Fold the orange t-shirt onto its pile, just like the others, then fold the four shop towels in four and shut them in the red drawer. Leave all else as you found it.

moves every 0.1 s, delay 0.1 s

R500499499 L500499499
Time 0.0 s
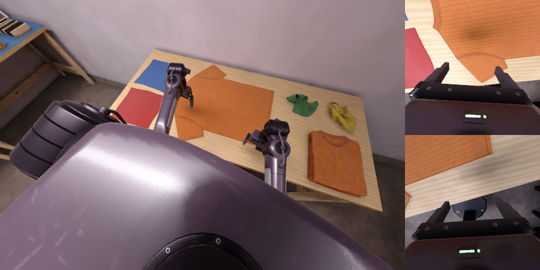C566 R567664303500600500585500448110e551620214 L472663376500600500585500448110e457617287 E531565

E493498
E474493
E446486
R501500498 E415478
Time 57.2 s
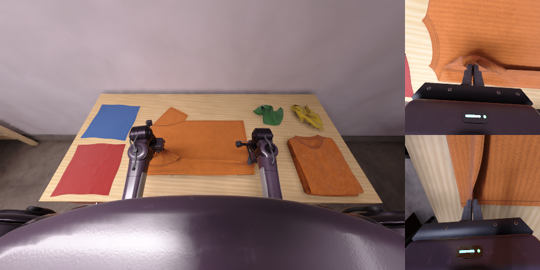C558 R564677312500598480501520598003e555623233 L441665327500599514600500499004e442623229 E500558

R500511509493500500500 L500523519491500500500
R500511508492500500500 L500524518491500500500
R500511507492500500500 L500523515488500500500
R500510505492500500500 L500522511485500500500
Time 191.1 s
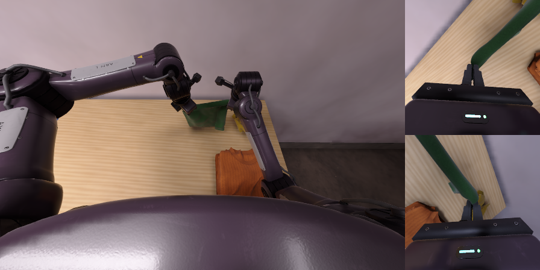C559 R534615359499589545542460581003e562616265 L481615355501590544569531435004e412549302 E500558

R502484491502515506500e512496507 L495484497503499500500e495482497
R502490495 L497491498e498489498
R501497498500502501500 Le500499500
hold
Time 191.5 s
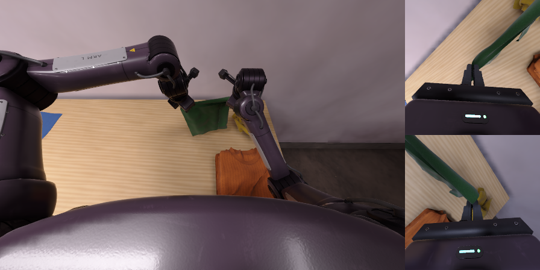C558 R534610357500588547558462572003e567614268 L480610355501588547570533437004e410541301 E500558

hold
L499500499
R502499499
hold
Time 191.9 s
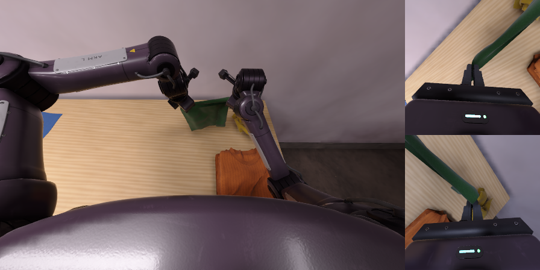C559 R534610357500588547558462572003e567614267 L480610355501588547570533437004e410541301 E500558

hold
hold
hold
hold
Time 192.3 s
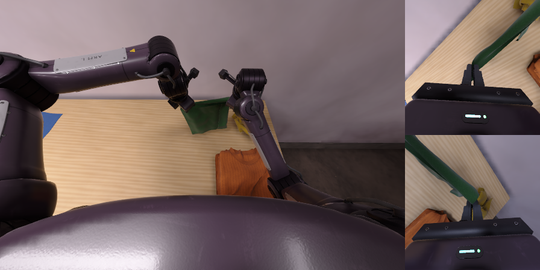C558 R534610357500588547558462572003e567614267 L480610355501588547570533437004e410541301 E500558

hold
hold
hold
hold
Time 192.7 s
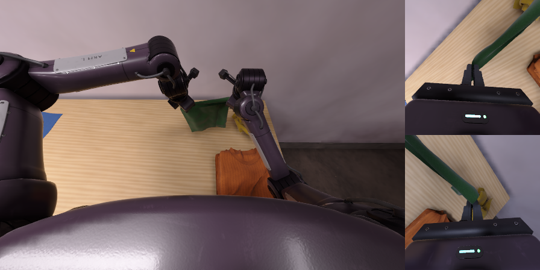C558 R534610357500588547558462572003e567614267 L480610355501588547570533437004e410541301 E500558

hold
hold
hold
hold
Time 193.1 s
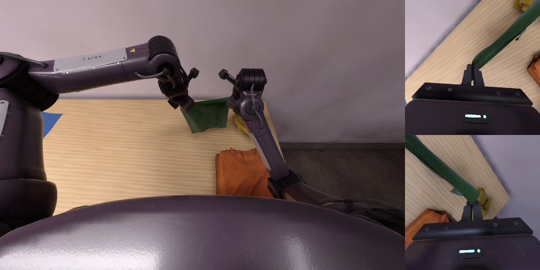C558 R534610357500588547558462572003e567614267 L480610355501588547570533437004e410541301 E500558

hold
hold
hold
hold
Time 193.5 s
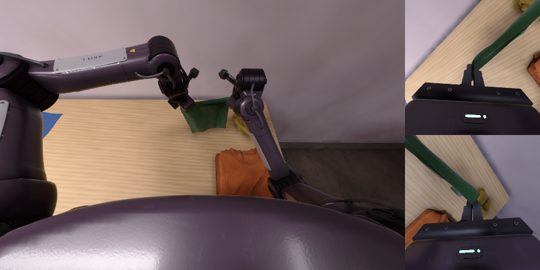C558 R534610357500588547558462572003e567614267 L480610355501588547570533437004e410541301 E500558

hold
hold
hold
hold
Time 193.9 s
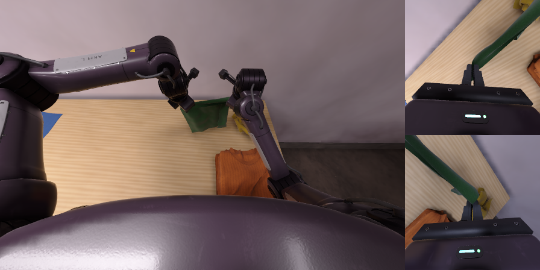C558 R534610357500588547558462572003e567614267 L480610355501588547570533437004e410541301 E500558

hold
hold
hold
hold
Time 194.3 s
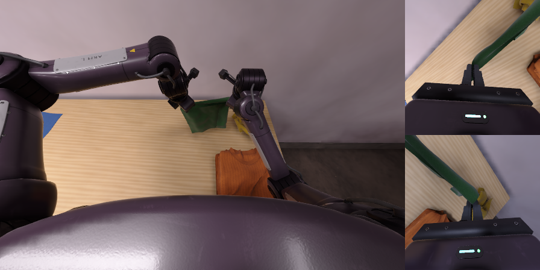C558 R534610357500588547558462572003e567614267 L480610355501588547570533437004e410541301 E500558

hold
hold
hold
hold
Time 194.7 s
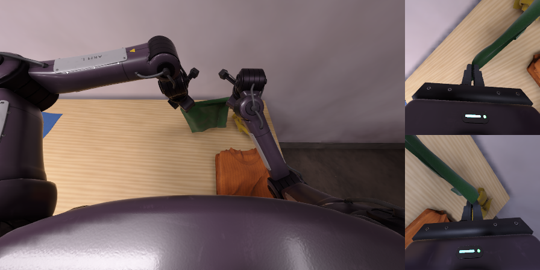C558 R534610357500588547558462572003e567614267 L480610355501588547570533437004e410541301 E500558

hold
L499499499
R502495500e499495502 L499495499e501495500
R502487500e499488502 L499488499e501487500
R501479499e499481503 L499480499e501482501
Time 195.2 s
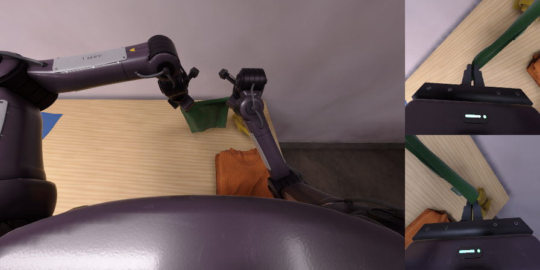C559 R534610357500588547558462572003e567615267 L480610355501588547570533437004e410542301 E500558

R501473499e499478504 L499474498e501479501
R502474499e499478503 L499475498e501479501
R502478500e498479502 L499478499e501480501
R501480500e498479501 L499480499e501481501
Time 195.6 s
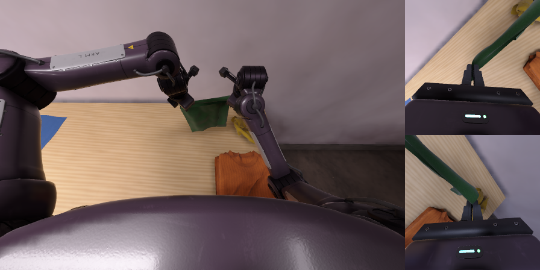C558 R534608357500588547558462572003e567613268 L480608355501588547570533437004e410540301 E500558

R501478500e499478502 L499479499e501480501
R501478500e499479501 L499479499e501480501
R502483499e498481499 L499483499e501482501
R502491499e498486497 L499491499e501488501
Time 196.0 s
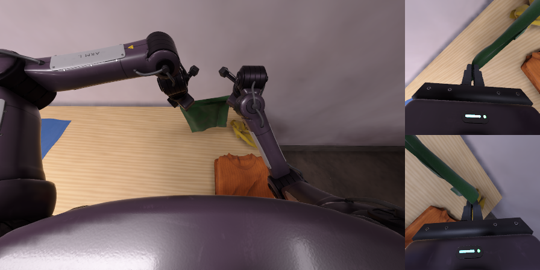C559 R534608357500588547558462572003e567614268 L480608355501588547570533437004e410541301 E500558

hold
hold
hold
hold
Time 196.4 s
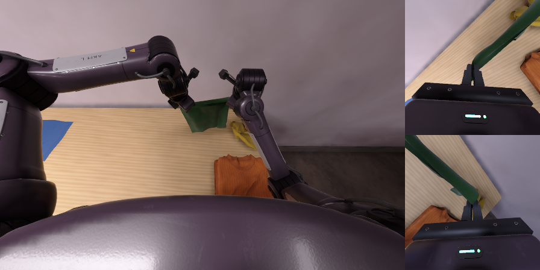C558 R534610357500588547558462572003e567614267 L480610355501588547570533437004e410541301 E500558

hold
hold
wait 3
B500501500
B499507500
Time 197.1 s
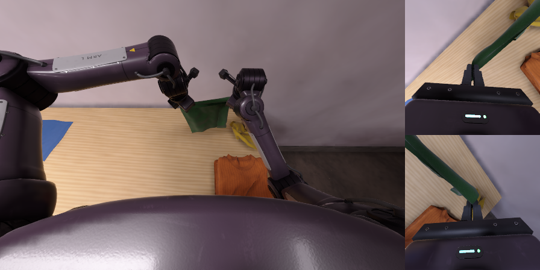C558 R534610357500588547558462572003e567614267 L480610355501588547570533437004e410541301 E500558

B498516500
B497525500
B496533500
B495541500
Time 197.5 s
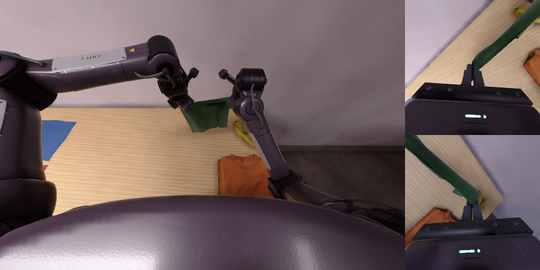C559 R533610356499589547558463572003e567614267 L479610355500588547570533437004e410541301 E500558

B494548500
B493553500
B493556500
B493559499
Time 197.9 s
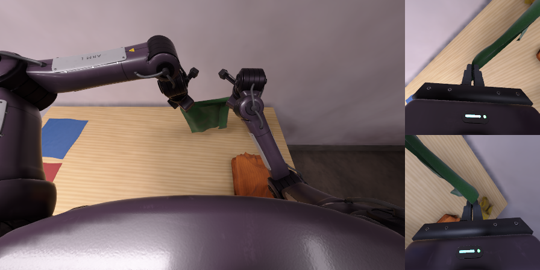C559 R534610356500589547558462572003e570614268 L480610355501588547570533437004e413541301 E500558

B492561499
B492560500
B492559500
B493556500
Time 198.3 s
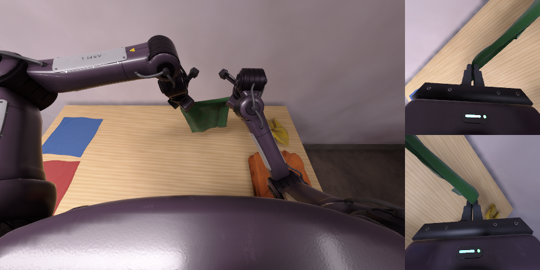C558 R534610357500588547558462572003e571614268 L480610355501588547570533437004e414541301 E500558

B494552500
B494546500
B495539500
B496531500
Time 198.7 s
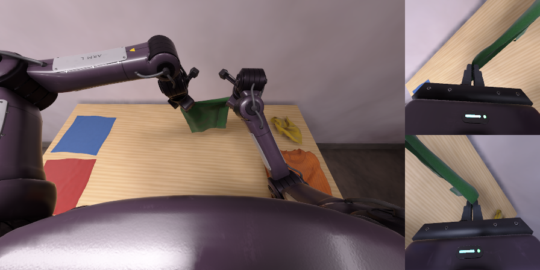C559 R535610357500589547558462572003e571614268 L480610355501588547570533437004e413541301 E500558

B497524500
B498515500
hold
hold
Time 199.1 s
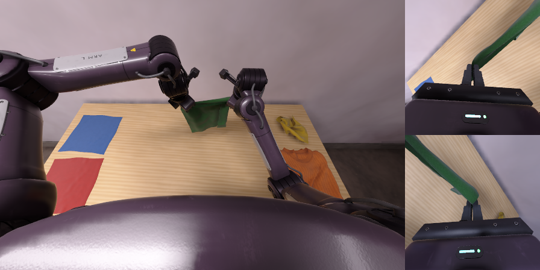C558 R535610357500588547558462572003e569614267 L481610355501588547570533437004e412541301 E500558

hold
hold
hold
hold
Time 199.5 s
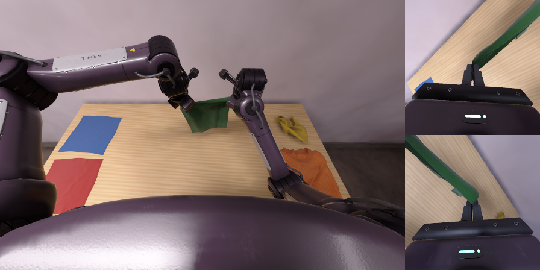C559 R534610357500589547558462572003e566614267 L480610355501588547570533437004e409541301 E500558

R498499498500500500500 L498499498500500500500
hold
L501500499
L501500499
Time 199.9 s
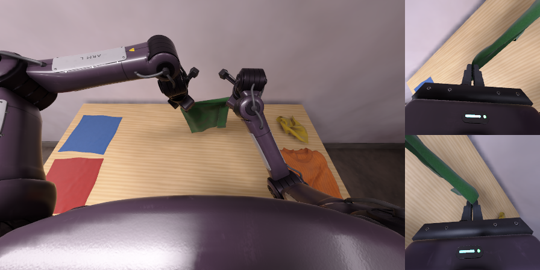C558 R534610356500589546559463572003e567614267 L480609355501588547570533437004e410541301 E500558

hold
hold
hold
hold
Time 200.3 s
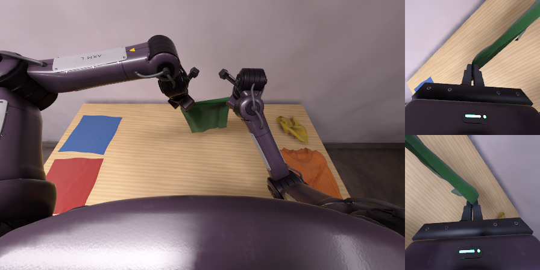C559 R534610356499589546558463572003e567614267 L480610355501588547570533437004e410541301 E500558

hold
hold
hold
hold
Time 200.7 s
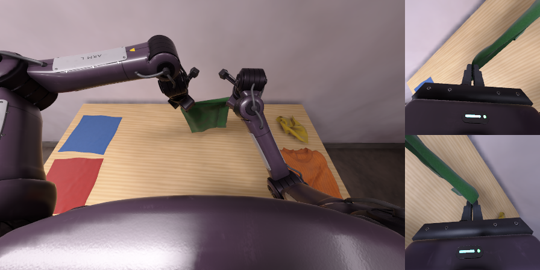C558 R534610356499589546558463572003e567614267 L480610355501588547570533437004e410541301 E500558

hold
hold
hold
hold
